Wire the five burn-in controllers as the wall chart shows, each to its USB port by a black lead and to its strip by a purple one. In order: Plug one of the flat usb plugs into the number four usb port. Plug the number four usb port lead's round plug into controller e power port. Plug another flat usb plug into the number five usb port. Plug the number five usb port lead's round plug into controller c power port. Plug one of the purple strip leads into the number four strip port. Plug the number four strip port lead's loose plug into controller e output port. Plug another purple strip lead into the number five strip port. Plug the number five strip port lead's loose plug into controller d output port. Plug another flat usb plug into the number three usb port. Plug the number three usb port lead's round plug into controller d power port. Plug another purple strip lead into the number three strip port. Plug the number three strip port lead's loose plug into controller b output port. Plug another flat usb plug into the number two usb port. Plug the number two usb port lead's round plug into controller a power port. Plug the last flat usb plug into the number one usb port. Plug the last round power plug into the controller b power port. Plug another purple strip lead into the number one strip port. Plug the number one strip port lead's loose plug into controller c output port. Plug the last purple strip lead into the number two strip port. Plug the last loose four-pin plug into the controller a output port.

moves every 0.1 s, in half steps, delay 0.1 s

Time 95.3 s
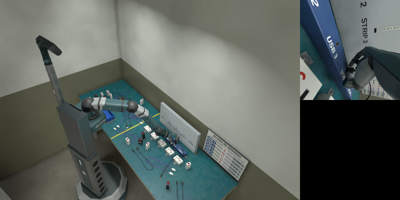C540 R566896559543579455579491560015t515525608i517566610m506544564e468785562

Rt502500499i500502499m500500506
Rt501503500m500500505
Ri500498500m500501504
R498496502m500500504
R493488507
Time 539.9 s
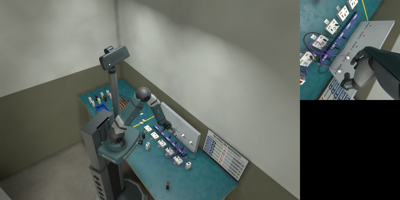C540 R559841538570565469490551586019t517523606i517570607m506543574e492712511

R509492469473482518500
R509492469475480518500
R509492469477480518500
R509492469476480520500
R509492469478478523500
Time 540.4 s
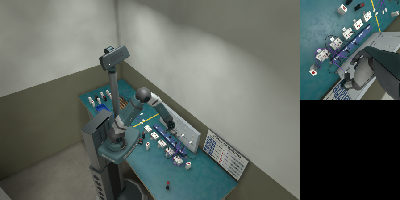C540 R561840530564569467466565569019t517523606i517570607m506543574e493712508

R509494467480478523500
R509494467482478523500
R509492467484478524500
R509490467486478524500
R508492467488478526500
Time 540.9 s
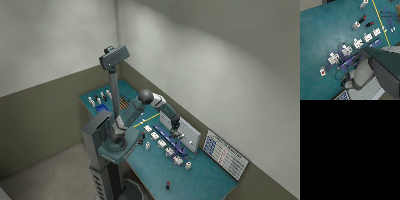C540 R563838522556577468440564548019t517523606i517570607m506543574e497714506

R508494467490478527500
R507492469491476527500
R507492469493476527500
R505492468495478530500
R505492468497478530500
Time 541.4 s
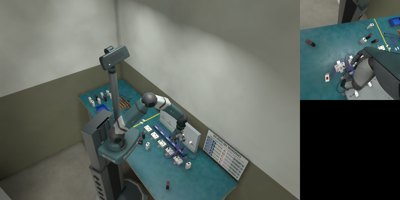C540 R564836514541587472417549528019t517523606i517570607m506543574e504719504

R507492471499478530500
R505492472499482528500
R504494476502484525500
R503496482503486519500
R502498490502492514500
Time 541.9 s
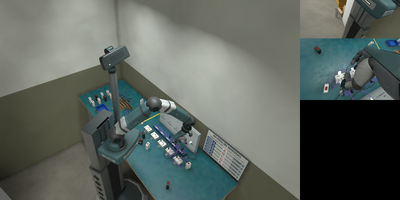C540 R565835506524595479405527513019t517523606i517570607m506543574e510725501

R499498496501496508500
hold
hold
hold
hold
B497500504
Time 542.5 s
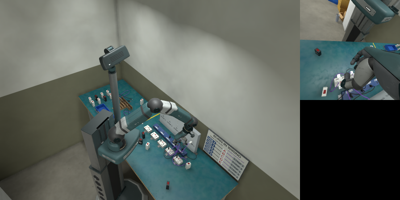C540 R564834506521596480404524511019t517523606i517570607m506543574e511726501

B489500515
B477499531
R495498505 B465499547
B456498559
R495498505 B451497568
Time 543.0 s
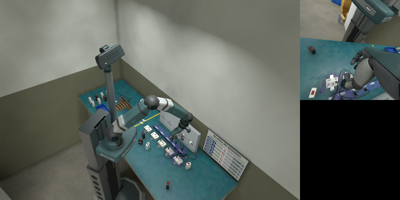C540 R553835524523596482403524502019t517523606i517570607m506543574e498727517

B448496572
B448497570
B452497563
B458498556
B468498543
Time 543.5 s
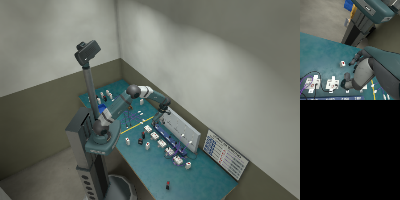C540 R517834564527595488406524477019t517523606i517570607m506543574e466727542

R505500497 B480499527
B492500512
R509502493 B502500509
B509500518
B515500533
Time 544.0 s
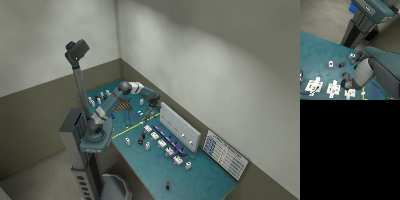C540 R506834573528596490408524470019t517523606i517570607m506543574e460726547

B520500547
R499500504 B524501558
B528501567
R498500502 B531502573
B534502578
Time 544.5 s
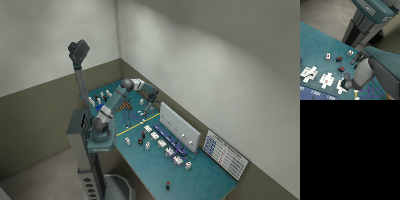C540 R503834593529596496415524453019t517523606i517570607m506543574e463727560

B534502580
B534502580
B534503580
B532502575
B529502567
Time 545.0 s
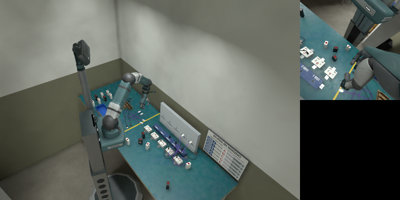C540 R492834622529596504432524431019t517523606i517570607m506543574e463726579

B525502558
B521501549
B515501535
R502500498 B510501522
B504501509
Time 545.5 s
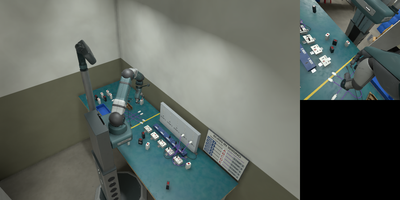C540 R481834638528596509445524420019t517523606i517570607m506543574e460727589

hold
R502500498
hold
R502500500
hold
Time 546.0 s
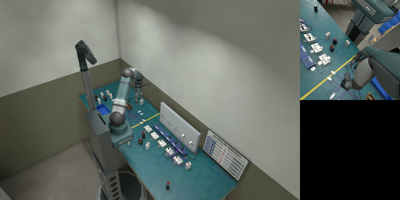C540 R481835639528596509446524420019t517523606i517570607m506543574e461727589

hold
R500508500 B500500500
R500518500498500500500
R500532498496500501500
R498546498494500501500
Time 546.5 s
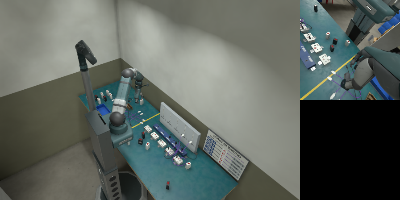C540 R481837639528596509445523419019t517523606i517570607m506543574e461729591

R498562498494500501500
R498572500493500503500
R500576498491500503500
R500576498491500503500
R498576498491500503500
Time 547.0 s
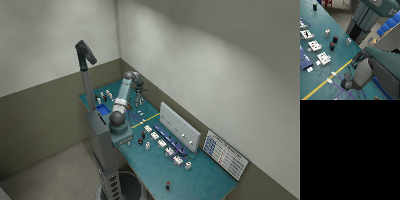C540 R480854638526597501445516418019t517523606i517570607m506543574e463743599

R498574498493500503500
R498576498493500503500
R498576498493500503500
R498576500493500503500
R498576500493500503500
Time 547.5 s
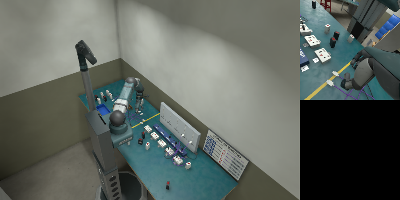C540 R480873637524597495445509417019t517523606i517570607m506543574e465758604

R498576498491500503500
R498574498493500503500
R498566498494500501500
R498554498496500501500
R500538500498500502500
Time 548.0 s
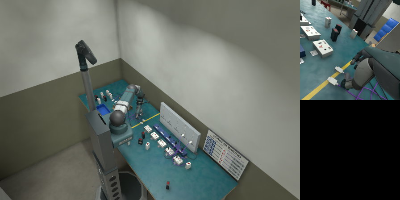C540 R480893637522597487445501417019t517523606i517570607m506543574e465783607

R500524500
R500512500500500500500
hold
hold
R505502495
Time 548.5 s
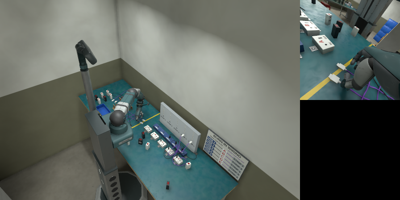C540 R480898637522597486445500416019t517523606i517570607m506543574e465788607

R512506490500504500500
R521510481500506500500
R527512474500508500500
R529514470500508500500
R529514470500510500500
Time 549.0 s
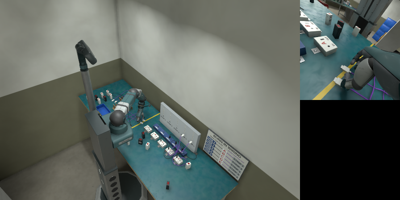C540 R484900632521597485441500419019t517523606i517570607m506543574e470787606

R525516474500508500500
R518518479500506500500
R508520489
R500520498
R491516505500498500500
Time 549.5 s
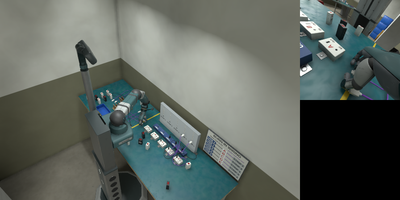C540 R489905627520597484437500422019t517523606i517570607m506543574e473790604

R487508508500496500500
R482504511500494500500t499500500
R477504514500494500500
R477504514500494500500t498501500
R480504513500494500500t497500501i500500501
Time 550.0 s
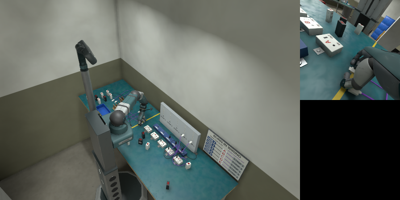C540 R485906630521597485440500420018t519524606i517570607m506543574e469792605

R484504512500494500500t497500501
R487504508t497500501
hold
hold
Rt497499501
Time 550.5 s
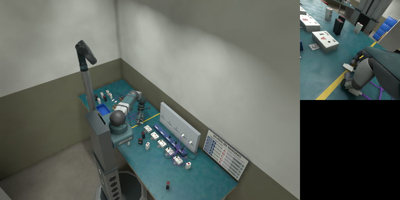C540 R482906632521597485442501418017t518524606i517569607m506543574e467793606

Ri499502501
R498504500t498504501i500496501
Rt499505500
Rt500504500i501495500
Ri501495500
Rt500502500i500495500
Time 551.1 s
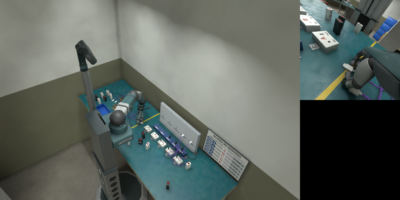C540 R482906632522597486443501418012t518528606i518565608m506543574e467793606

Rt500502500i500495500
Rt499498500i500495500
Ri500495500
Ri500495500
Ri501495500
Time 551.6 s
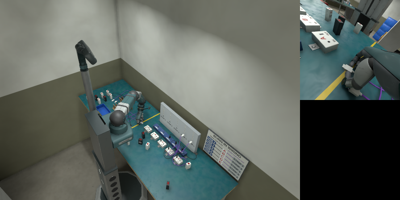C540 R482906632521597485443500418009t517527606i518558608m506543574e467793606

Ri501495501
Ri500500501
Rt500502500i500500499m500500499
Rt500505499i500498498m500500497
Rt501506499i501496498
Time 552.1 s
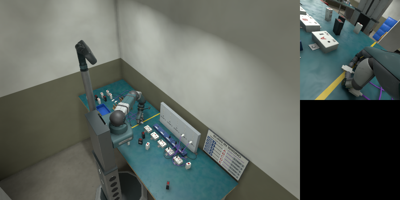C540 R482906632521597485443500418007t517528606i519556607m506544573e467793606

Rt500504499m500500497
Ri501495497m500500497
Rm500500497
Rm500500497
hold
Rm500500497
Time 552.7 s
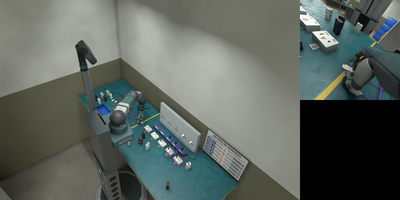C540 R482906632521597485443500418006t518530606i519557608m506544568e467793606

hold
Rm500500497
R498496498
R498490498m500501498
R500480500t499501499m500501498
R500474500t499499499i500497498
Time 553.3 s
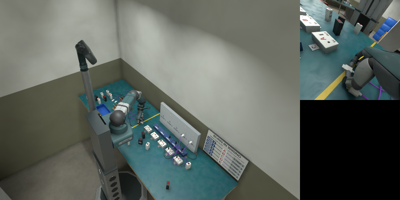C540 R482905632521597485443500418006t518530606i519557608m506544564e467790606

R500472500i500497499m500500501
R500474500t500499500m500500502
R500484498m500500503
Rt500502500i500497499
hold
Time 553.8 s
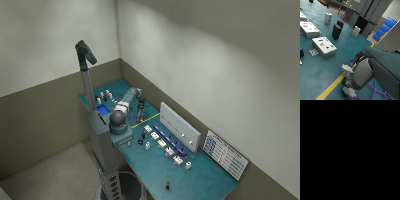C540 R482899632521597485443500418007t517528606i519556608m506544565e467785606

hold
R499500494496504497500
R496500487493508495500
R490502474487514490500
R485502465484518485500
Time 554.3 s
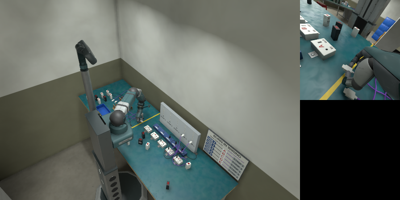C540 R481899630523595481439499420006t518529607i518557608m506545566e467786607

R484502459481520483500
R486502459481520483500i501496498
R486504459481520483500m500500501
R486504459481520481500
R486504459481520481500
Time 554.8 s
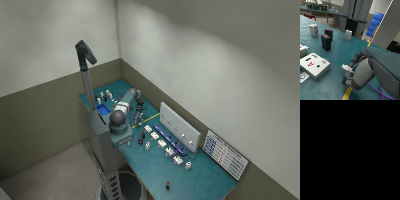C540 R477900619532586460426497433006t518529607i519556608m506544566e465788607

R488506460481518481500
R491510468484514485500
R493516479489510490500
R496520489495506495500
R497522493496502497500
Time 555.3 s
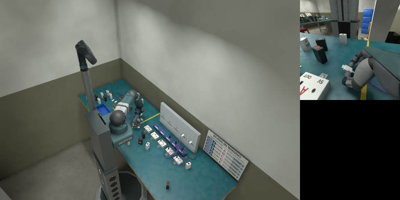C540 R475902610538575445418500443006t518529607i519556608m506544567e465794606

R497520493496502497500
R496516489493504495500
R494510485489506492500
R493506481487508492500
R495504483487506492500
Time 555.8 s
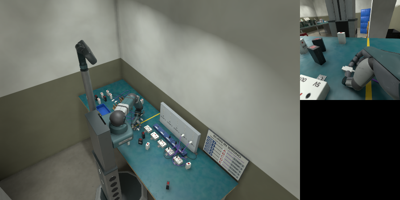C540 R474906607539569439415500447006t518529607i519556608m506544567e464801605

R496504487491504494500t500502499i501495498m500500499
hold
R499504494t500503498i501494497m500500498
Rt500504498m500500498
Ri501493496m500501498
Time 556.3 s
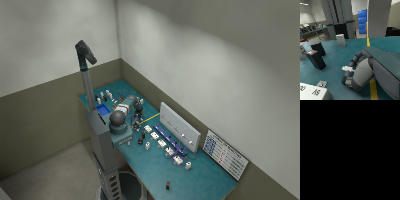C540 R473906605539565434414500449006t518530607i519556608m506544565e464803604

Rt499504497
Rt499502498i500496498m500500499
Rt500500499i500499500m500499501
Rt500497500i500502500
Rt499495501i500504500
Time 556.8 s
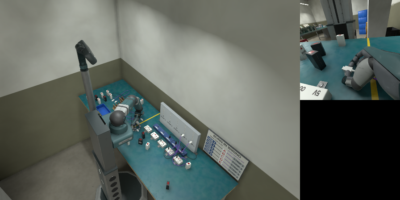C540 R473906605539565434414500449006t519530607i519557608m506545564e464803604

hold
Rt500498500
Rt499499499i500502500
hold
Rt499499500
R498500500t499492501i499510500m500500502
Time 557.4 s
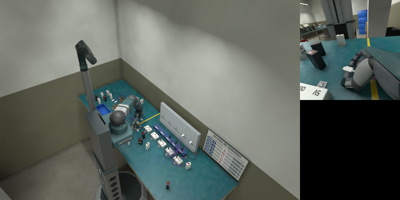C540 R473906605539565434414500449012t518526606i519561608m506544565e464803604

R498494500t498491501i498509500m500498505
R498490500t497492500m500500509
R498486500t499500499m500501508
R500488502t500505499m500501504
R500492502t501506500
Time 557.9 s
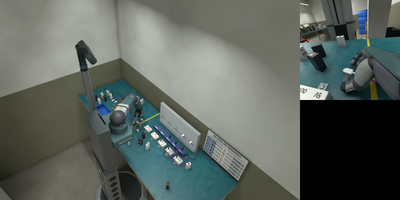C540 R473903605539564434414500449023t516519606i517570608m506544574e464800605

R499500504
R499508504
R500512500
R500514498
R500512500
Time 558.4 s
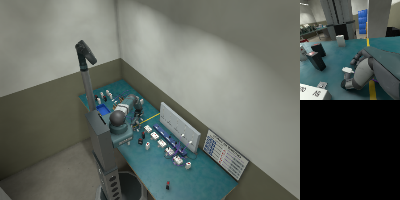C540 R473905605539564434414500449019t517523607i517570608m506544574e463803604

hold
Rt499499499i500499499
R500504500t499501499i500496499m500500499
Rt500504498i501494498m500500497
hold
Rt500505499i501495499m501500497
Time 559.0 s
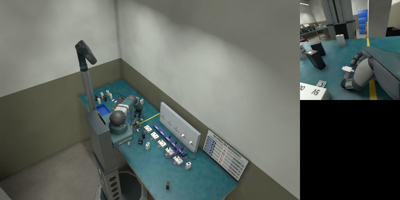C540 R473906605539565434414500448015t517525605i518566606m506544572e463804604

Rt500504500m501500497
Ri500497500
Rt500503500i500497500m500500497
Rt500503500i500496500m500500497
Rt500504499m500500497
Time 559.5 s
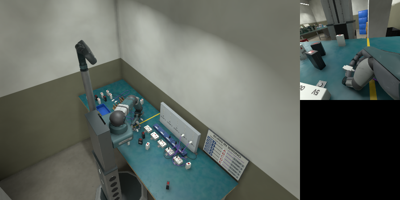C540 R473906605539565435414499448008t517531605i518561606m506545569e463804604

Rt501504499i501496499m500500497
Rt501504499i501495499m500500497
Rt501504499
Rt500504499m501500497
hold
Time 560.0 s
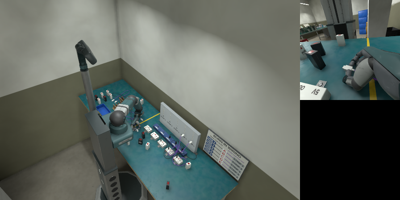C540 R473906606539565434414500448005t518533605i519560607m506545564e463804604

Rm500500498
hold
hold
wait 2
R500498498
R500496498
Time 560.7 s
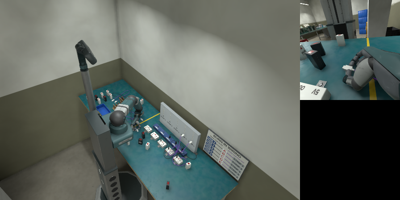C540 R473906606539564434414500449005t518533606i519560607m506545563e463804604

Rt500503499
R498498500t500501500i500497499
Rm500499501
Rm500499502
R500496500t501503498i501495497m500499503
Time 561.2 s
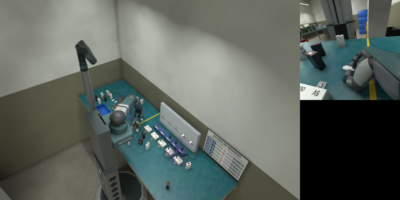C540 R473905605539564434414500449005t518533606i518560608m506545564e463803604

R500490500t501507496i502491495
R500482500t501512494i502488493m501500500
R500476500m500501498
R500476498i503487493
R502480500m500501498
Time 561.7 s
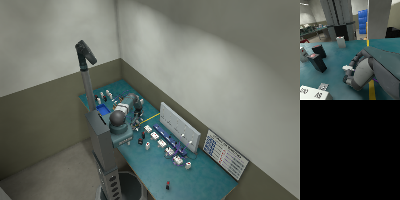C540 R473901606539564434414500448004t518533606i518560608m506545564e464797606

R502484500t501512494
hold
hold
hold
hold
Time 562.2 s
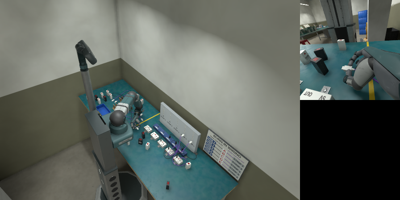C540 R473898605539564434414500449004t517534606i522559608m507545563e464795606

hold
hold
R500490500504500499500
R500480498509500497500t503512494
R498462498517500497500
R498446498523500494500
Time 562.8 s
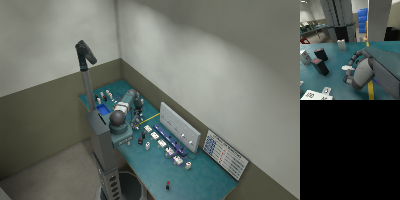C540 R473895605540568438414505449004t517534606i522560608m507545563e464786607

R501428496530500493500t503513493i499486491
R501420494534500493500t504516491i500483489
R501418496534502491500t504519489i499481487
R500424502530506489500t505522487i497479485
R500434510523512486500t505524485i502477483
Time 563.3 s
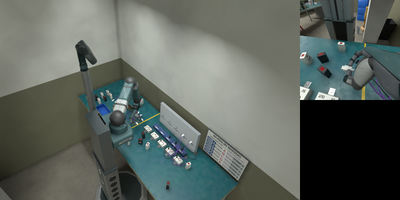C540 R473876606546579459415526454004t518534606i519560608m507545563e462751603

R499442518519518483500t504526481i505475480
R496452524513522480500
R495456530511526480500
R495460532510528479500
R495460532509530481500t504523484i505478483m500500499
